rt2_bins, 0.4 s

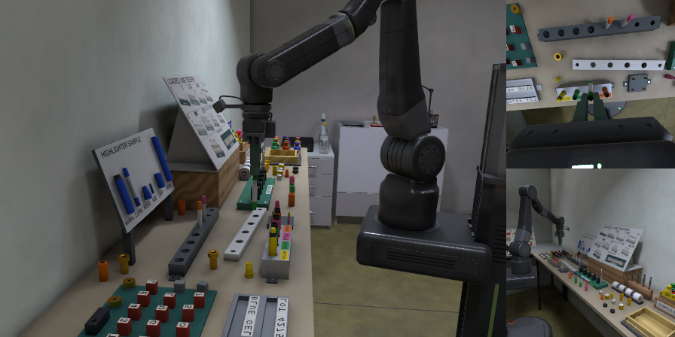R 398 239 208, 1 0 -100, 25 -97 0, 9. Base. Camera 54 1136 437, 35 -91 -23, -93 -36 0

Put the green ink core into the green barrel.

0 82 156 130 128 128 128 240 128 128 128
